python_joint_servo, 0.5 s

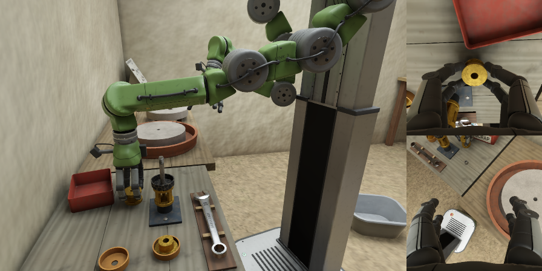R joints 32 -34 20 145 155 148 169, 328 -192 185, 46 35 -82, 50 -86 -9, 126, tips 18 -74 147, 18 74 147, -18 74 147, -18 -74 147. L joints -16 37 26 21 148 102 -122, 628 44 33, 0 0 -100, -27 -96 0, 33, tips 19 25 146, 18 -25 146, -18 -24 146, -18 25 146. Torso joints 743. Base. Camera 670 680 425, -35 -87 -36, -93 37 -1
right.servo_j([0.553, -0.593, 0.353, 2.531, 2.711, 2.579, 2.955])
right.gripper.move(0.126)
right.move_thumb(0.018, -0.074, 0.147)
right.move_index(0.018, 0.074, 0.147)
right.move_middle(-0.018, 0.074, 0.147)
right.move_ring(-0.018, -0.074, 0.147)
left.servo_j([-0.274, 0.652, 0.459, 0.359, 2.591, 1.774, -2.121])
left.gripper.move(0.033)
left.move_thumb(0.019, 0.025, 0.146)
left.move_index(0.018, -0.025, 0.146)
left.move_middle(-0.018, -0.024, 0.146)
left.move_ring(-0.018, 0.025, 0.146)
torso.move(0.743)
base.move(0.000, 0.000, 0.000)

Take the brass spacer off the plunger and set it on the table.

right.servo_j([0.552, -0.592, 0.353, 2.529, 2.710, 2.579, 2.956])
left.servo_j([-0.274, 0.650, 0.460, 0.360, 2.591, 1.773, -2.121])
left.gripper.move(0.048)
left.move_thumb(0.018, 0.032, 0.146)
left.move_index(0.018, -0.032, 0.146)
left.move_middle(-0.018, -0.032, 0.146)
left.move_ring(-0.018, 0.032, 0.146)
